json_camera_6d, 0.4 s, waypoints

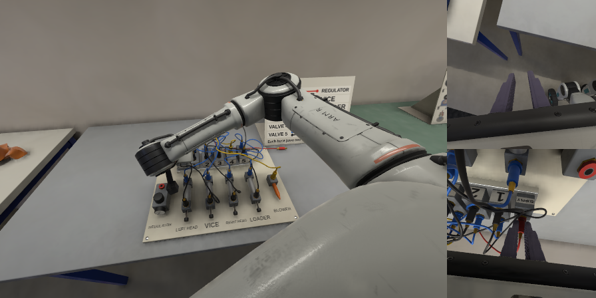R -168 17 576, -9 -2 100, -99 9 -9, 13. L -497 321 123, -17 45 88, 87 -35 35, 27. Base. Head -30 45. Camera 510, 0 -71 -71
{"right": {"position": [-0.168, 0.017, 0.576], "rotation": [0.088, 0.996, 0.023, -0.992, 0.090, -0.086], "gripper": 0.013}, "left": {"position": [-0.497, 0.321, 0.123], "rotation": [-0.467, -0.819, 0.333, 0.868, -0.351, 0.352], "gripper": 0.027}, "base": [0.000, 0.000, 0.000], "head": [-0.523, 0.785]}

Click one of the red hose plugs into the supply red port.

{"right": {"position": [-0.168, 0.020, 0.579], "rotation": [0.093, 0.996, 0.007, -0.991, 0.093, -0.096], "gripper": 0.000}, "left": {"position": [-0.497, 0.320, 0.125], "rotation": [-0.467, -0.817, 0.339, 0.868, -0.351, 0.351], "gripper": 0.027}, "base": [0.000, 0.000, 0.000], "head": [-0.523, 0.785]}
